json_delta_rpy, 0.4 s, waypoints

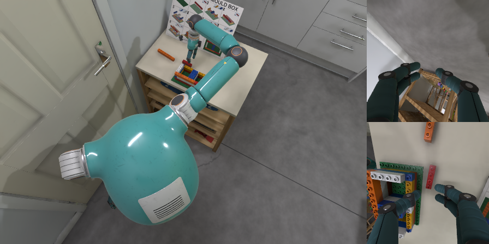R 448 -484 829, -7 11 -99, 64 -76 -13, 27, tips 0 -23 145, 12 22 147, -12 22 147. L 6 320 234, -68 31 -66, 1 -90 -43, 30, tips 0 24 146, 12 -23 147, -12 -23 147. Base. Camera -267 -17 1828, 35 -21 -91, -48 -88 2

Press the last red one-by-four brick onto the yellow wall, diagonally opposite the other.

{"right": {"position": {"x": 19.0, "y": 5.8, "z": -18.8}, "rotation": {"roll": 0.8, "pitch": 0.8, "yaw": -13.3}, "thumb": {"thumb_x": 0.0, "thumb_y": -0.5, "thumb_z": 0.0}, "index": {"index_x": 0.0, "index_y": 0.4, "index_z": 0.0}, "middle": {"middle_x": 0.0, "middle_y": 0.5, "middle_z": 0.0}}, "left": {"position": {"x": -0.1, "y": 0.0, "z": -0.1}, "thumb": {"thumb_x": 0.0, "thumb_y": 0.0, "thumb_z": -0.7}, "index": {"index_x": 0.0, "index_y": 0.1, "index_z": -0.4}, "middle": {"middle_x": 0.0, "middle_y": 0.1, "middle_z": -0.4}}, "base": {"forward": 0.1, "left": -0.1, "turn_left": 0.0}}
